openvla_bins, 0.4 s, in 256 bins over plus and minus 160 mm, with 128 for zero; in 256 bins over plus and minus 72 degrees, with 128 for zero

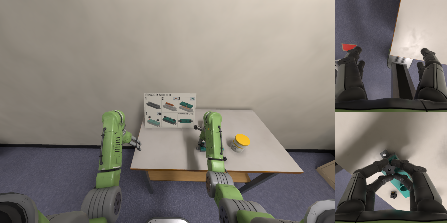R 248 227 785, 1 74 67, 56 -56 61, 4, tips 20 -12 144, 18 8 144, -18 12 145, -18 -2 140. L -244 221 674, 0 75 67, 99 -9 11, 126, tips 18 74 147, 18 -74 147, -18 -74 147, -18 74 147. Base. Camera 753, 0 -74 -67

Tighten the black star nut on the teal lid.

128 129 128 128 111 114 62 127 127 128 128 130 128 128 129 128 128 122 129 128 128 128 128 128 128 255 128 128 128 128 128 128 128 128 128 128 128 128 128 128 128
